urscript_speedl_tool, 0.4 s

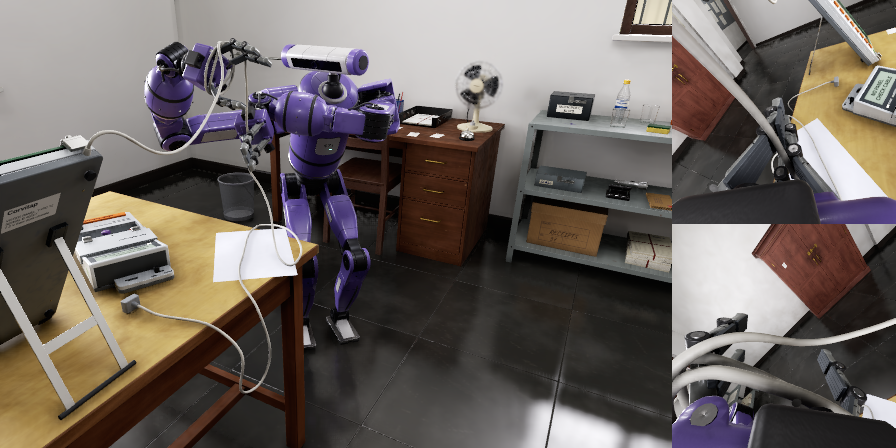R -193 146 1143, 84 13 -52, -37 85 -38, 107. L -227 348 1230, -1 36 -93, -97 21 9, 0. Camera 1376, 0 40 92, 100 -1 0

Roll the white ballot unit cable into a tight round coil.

speedl(in_tool([-0.080, -0.108, 0.084, 0.44, -0.34, 0.17]), a=5) # right
rq_move(39) # right
speedl(in_tool([0.001, -0.015, 0.128, -0.40, 0.17, -0.10]), a=5) # left
rq_move(255) # left
